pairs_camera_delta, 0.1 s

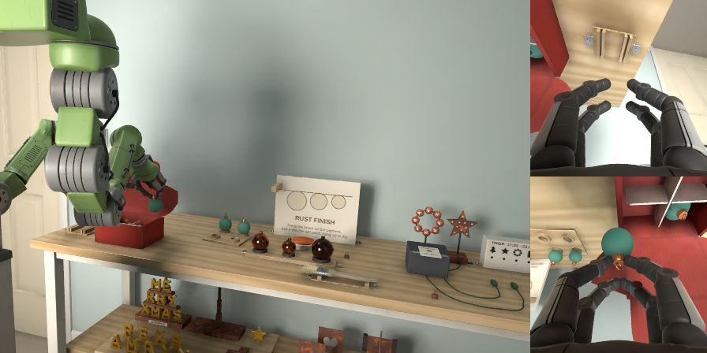R -383 55 1394, 17 67 72, -95 -9 30, 11, tips 18 -13 146, 18 14 146, -18 7 146, -18 -4 146. L -701 50 1458, 2 78 63, -99 -6 11, 21, tips 18 19 147, 18 -19 146, -18 -19 147, -18 19 147. Base. Camera 477, 5 -99 -16

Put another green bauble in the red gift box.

R: position x=-44 y=+8 z=+13 rotation rx=+1.5 ry=-1.3 rz=-0.6 grip=-11 thumb thumb_x=+0 thumb_y=+9 thumb_z=-4 index index_x=+0 index_y=-13 index_z=-6 middle middle_x=+0 middle_y=-12 middle_z=-5 ring ring_x=+0 ring_y=+13 ring_z=-6 | L: position x=+0 y=+0 z=+0 rotation rx=+0.0 ry=+0.0 rz=-0.1 grip=+1 index index_x=+0 index_y=+0 index_z=+0 middle middle_x=+0 middle_y=+0 middle_z=+0 ring ring_x=+0 ring_y=+0 ring_z=+0 | base forward=+0 left=+0 turn_left=+0.0
